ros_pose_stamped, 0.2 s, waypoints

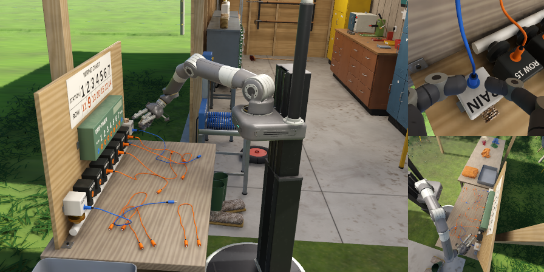R 601 -510 140, 67 33 -66, 17 80 57, 22, tips 0 -24 157, 30 124 157, 0 21 160, -30 125 157. Base. Camera 589 1739 1005, -15 -91 -38, -99 15 3
pose: {position: {x: 0.6014, y: -0.5100, z: 0.1397}, orientation: {x: 0.189, y: 0.892, z: 0.253, w: 0.323}}
gripper: {position: 0.0222}
thumb: {thumb_x: 0.0000, thumb_y: -0.0240, thumb_z: 0.1575}
index: {index_x: 0.0303, index_y: 0.1245, index_z: 0.1568}
middle: {middle_x: 0.0000, middle_y: 0.0215, middle_z: 0.1602}
ring: {ring_x: -0.0303, ring_y: 0.1246, ring_z: 0.1570}
base: {forward: 0.0000, left: 0.0000, turn_left: 0.000}

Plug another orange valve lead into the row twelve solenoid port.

pose: {position: {x: 0.5742, y: -0.5042, z: 0.1598}, orientation: {x: 0.188, y: 0.892, z: 0.254, w: 0.322}}
thumb: {thumb_x: 0.0000, thumb_y: -0.0242, thumb_z: 0.1575}
index: {index_x: 0.0303, index_y: 0.1248, index_z: 0.1565}
middle: {middle_x: 0.0000, middle_y: 0.0217, middle_z: 0.1603}
ring: {ring_x: -0.0303, ring_y: 0.1245, ring_z: 0.1571}
